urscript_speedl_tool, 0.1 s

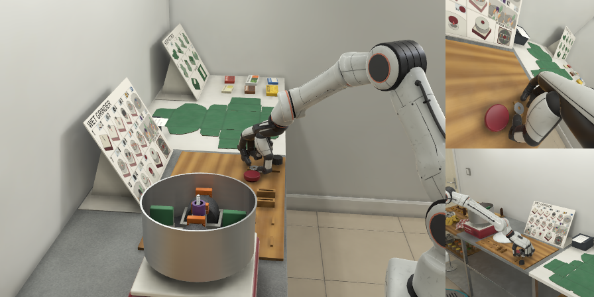R 111 751 1506, 0 100 0, -55 0 84, 24, tips 24 35 155, 24 99 156, 9 62 105, -14 57 94, -31 56 85. Base. Camera 1541, 0 41 91, 100 -1 0

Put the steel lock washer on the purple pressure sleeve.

speedl(in_tool([0.000, 0.000, 0.000, 0.00, 0.00, 0.00]), a=5)
rq_move(213)
set_thumb([0.000, 0.025, 0.000])
set_index([-0.006, -0.018, 0.001])
set_middle([0.000, 0.000, 0.000])
set_ring([0.000, 0.000, 0.000])
set_little([0.000, 0.000, 0.000])
set_base([0.000, 0.000, 0.00])
